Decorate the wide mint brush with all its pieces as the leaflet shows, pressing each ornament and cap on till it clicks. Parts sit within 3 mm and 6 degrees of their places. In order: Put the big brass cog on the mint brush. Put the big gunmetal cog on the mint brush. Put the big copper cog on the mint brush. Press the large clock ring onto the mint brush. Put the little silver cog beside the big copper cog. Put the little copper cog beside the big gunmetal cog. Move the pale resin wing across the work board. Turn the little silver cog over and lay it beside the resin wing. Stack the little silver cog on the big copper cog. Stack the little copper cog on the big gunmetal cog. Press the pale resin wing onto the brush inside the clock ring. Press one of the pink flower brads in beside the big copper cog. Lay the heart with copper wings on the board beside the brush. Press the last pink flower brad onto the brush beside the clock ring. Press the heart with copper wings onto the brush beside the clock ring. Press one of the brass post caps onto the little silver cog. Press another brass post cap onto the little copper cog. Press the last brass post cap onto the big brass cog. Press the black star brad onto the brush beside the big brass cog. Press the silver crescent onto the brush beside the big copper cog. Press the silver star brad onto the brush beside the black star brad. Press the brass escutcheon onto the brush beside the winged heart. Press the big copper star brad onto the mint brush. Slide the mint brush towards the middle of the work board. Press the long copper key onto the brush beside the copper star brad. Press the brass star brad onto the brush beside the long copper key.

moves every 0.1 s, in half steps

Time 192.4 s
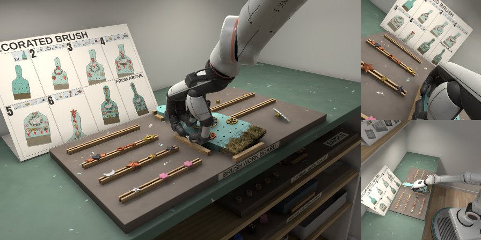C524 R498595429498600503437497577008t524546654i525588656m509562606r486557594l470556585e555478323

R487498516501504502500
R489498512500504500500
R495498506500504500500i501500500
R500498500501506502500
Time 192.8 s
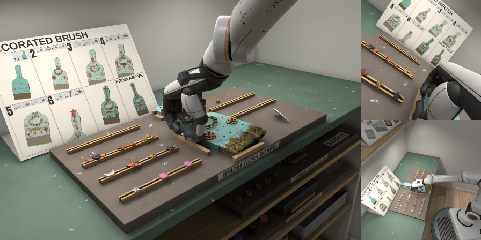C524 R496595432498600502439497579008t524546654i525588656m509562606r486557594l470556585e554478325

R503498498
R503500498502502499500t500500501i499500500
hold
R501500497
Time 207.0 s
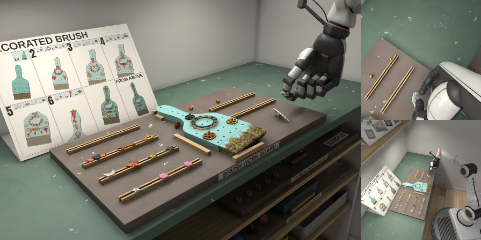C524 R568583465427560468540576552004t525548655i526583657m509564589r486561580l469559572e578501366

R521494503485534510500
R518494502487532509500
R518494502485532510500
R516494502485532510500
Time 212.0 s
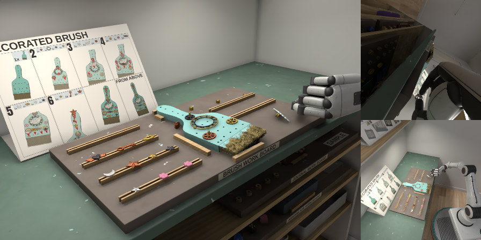C524 R576588468430514571429500430004t525548655i526583657m509564592r486560582l469558574e600518371

R499524498
R499518498
R499510498
R499506498
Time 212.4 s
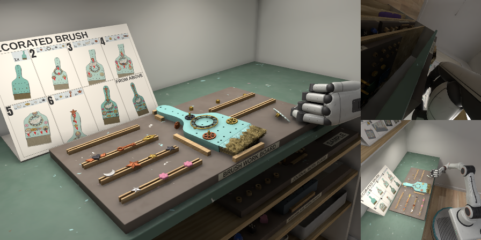C524 R576593468430514570429499430004t525548655i526583657m509564592r486560582l469558574e601521373

hold
R501502497
R502502496
R501502494t500503499i500497499
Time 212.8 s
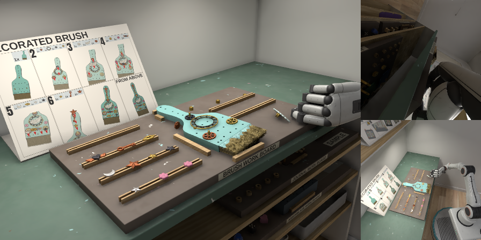C524 R576594467430514571429500430004t525548655i526583657m509564592r486560582l469558574e601521373

R501500494t500501500i500499500
Rt500499500i500501500
Rt500498500i500502500
Rt500497500i500503500
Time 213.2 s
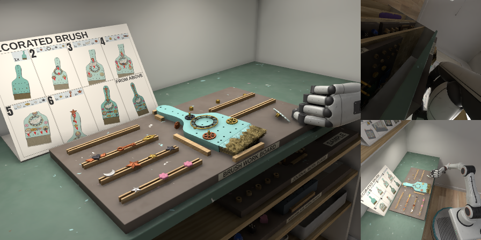C524 R576594467430514571429500430005t525547655i525584657m509564592r486560582l469558574e601521372

Rt500495500i499506500m500499504r500499503l500499502
Rt500495500i499507499m500499508r500497505l501498505
R499492498m500499510r500496505l500499504
R499484498m500499508r500497505
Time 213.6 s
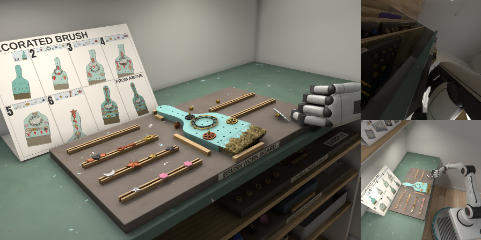C524 R576594467430514570429500430014t525542655i524591656m509562600r486557587l469557578e601521372

R499474498m500500505r500500503l500500502
R500466500r500500503l501500502
R500462500m500500502r500500503l501500502
R499466498r500500503l500500502
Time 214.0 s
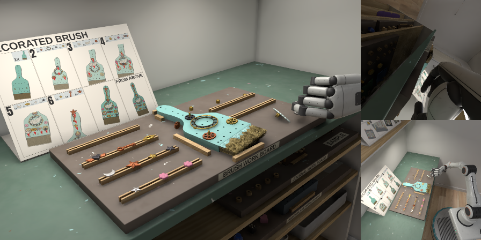C524 R576587467431514571429500430015t525541655i524592656m509562604r486556591l470557580e600517371

R499480498l500500502
Rr500501502l500500502
Rl500500502
hold
Rl501499501
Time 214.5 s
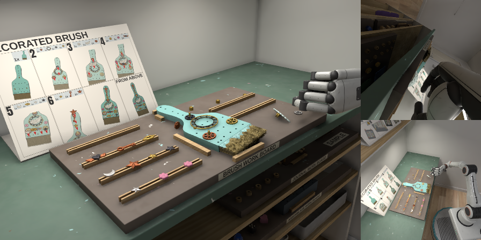C524 R576585467430514570429500430014t525541655i524592656m509562605r486557594l469557583e600516370

R499496498505498494500l501499501
R499492498512494485500
R498488501519490478500
R498488501521488474500
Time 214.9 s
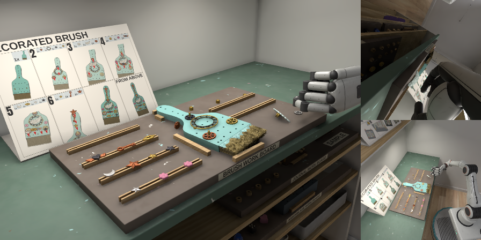C524 R576584467429515569432512427014t525541655i524592656m509562605r486557594l470556584e598514369

R500488500522486473500
R500486500522486473500
R500490500522486473500
R498490501522484473500
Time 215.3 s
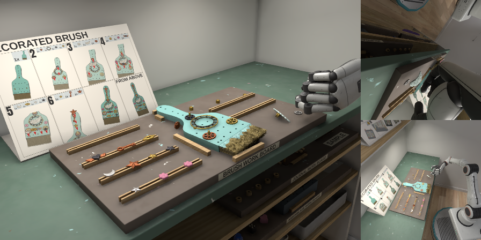C524 R576582467425518564445537425014t525541655i524592656m509562605r486557594l470556584e595510367

R498492501522484473500
R498492501522482473500
R497492499521482474500
R496492501521482474500
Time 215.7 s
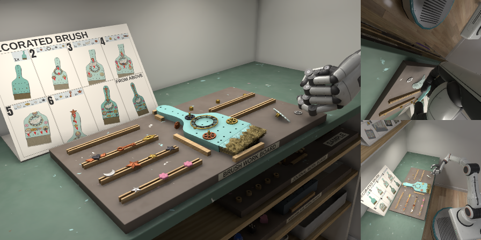C524 R576581467421523557465559428014t525541655i524592656m509562605r486557594l470556584e592506366

R494492499522480475500
R493494500520480477500
R491494501520478477500
R490496500520478477500
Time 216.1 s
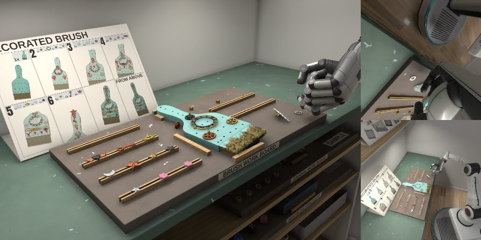C524 R575580467417529549488575435014t525541655i524592656m509562605r486557594l470556584e588503364

R489496498520478477500
R486494497519476478500
R484496498517476479500
R484496498519476478500
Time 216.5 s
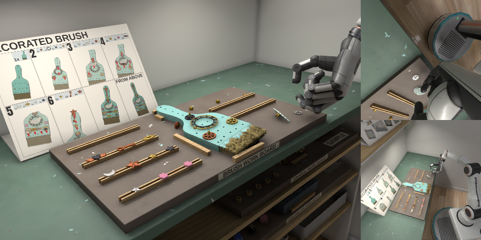C524 R572580466415536538512584447014t525541655i524592656m509562605r486557594l470556584e584500362

R483496497519474478500
R480496499517474479500
R480496499516472482500
R477496499516472482500
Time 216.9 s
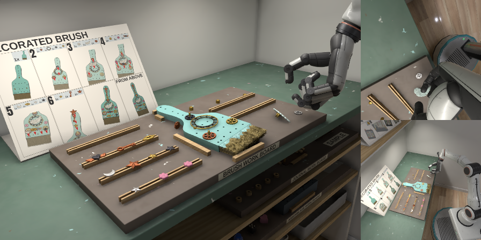C524 R568580465414545526534587464014t525541655i524592656m509562605r486557594l470556584e579497361

R476496497516472482500
R473498496516470482500
R473500496515470483500
R471498496516470484500
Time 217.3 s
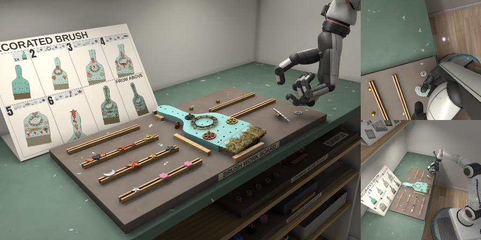C524 R563580464417554512552584484014t525541655i524592656m509562605r486557594l470556584e575494359

R471498496516470484500
R469498494516470484500
R468498495514470485500
R467498494514470485500
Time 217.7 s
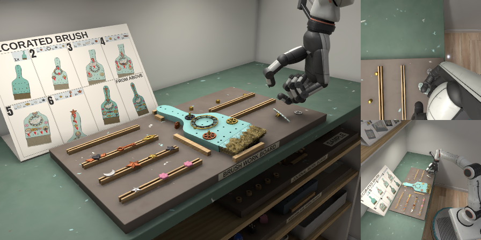C524 R557581463422562500562578507014t525541655i524592656m509562605r486557594l470556584e570492356

R464496493514468485500
R464494493514468485500
R462496494514468485500
R462496494514468488500
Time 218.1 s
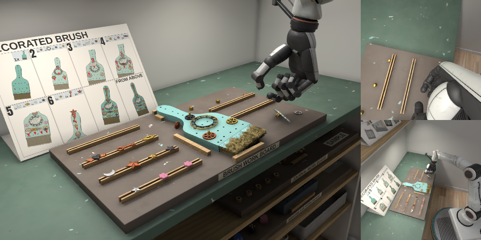C524 R549581461431571488565569531014t525541655i524592656m509562605r486557594l470556584e566490353

R461498493514468488500
R460498491514468488500
R457498490514466488500
R457500490514466488500
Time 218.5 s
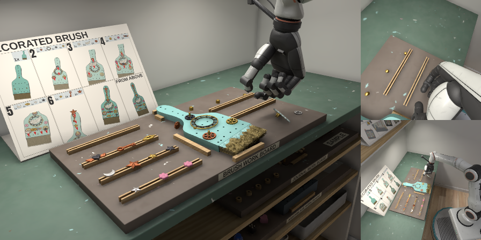C524 R541581460442579479560559554014t525541655i524592656m509562605r486557594l470556584e562488350

R456500492513466491500
R454498490513466491500
R454500490515468490500
R454498490515468490500
